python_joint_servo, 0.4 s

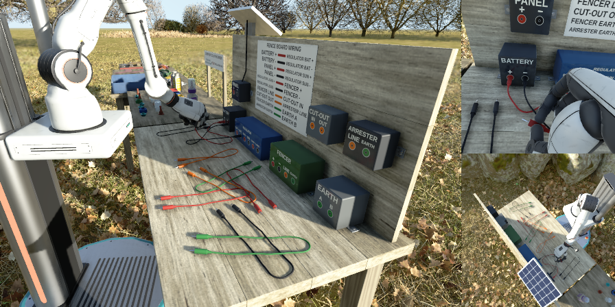R joints -49 30 139 35 -43 46, 424 386 61, 5 48 -88, 100 -3 4, 0, tips 25 53 154, 26 78 157, 10 64 88, -14 61 79, -31 60 72. Torso joints 591. Base. Camera 497 -906 495, 7 91 -42, 100 -7 0
arm.servo_j([-0.850, 0.518, 2.424, 0.606, -0.748, 0.799])
arm.gripper.move(0.000)
arm.move_thumb(0.025, 0.053, 0.154)
arm.move_index(0.026, 0.078, 0.157)
arm.move_middle(0.010, 0.064, 0.088)
arm.move_ring(-0.014, 0.061, 0.079)
arm.move_little(-0.031, 0.060, 0.072)
torso.move(0.591)
base.move(0.000, 0.000, 0.000)

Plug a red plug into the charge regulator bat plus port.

arm.servo_j([-0.943, 0.547, 2.376, 1.129, -0.802, 0.653])
arm.move_thumb(0.029, 0.076, 0.141)
arm.move_index(0.031, 0.055, 0.142)
arm.move_middle(0.010, 0.064, 0.089)
arm.move_ring(-0.014, 0.062, 0.078)
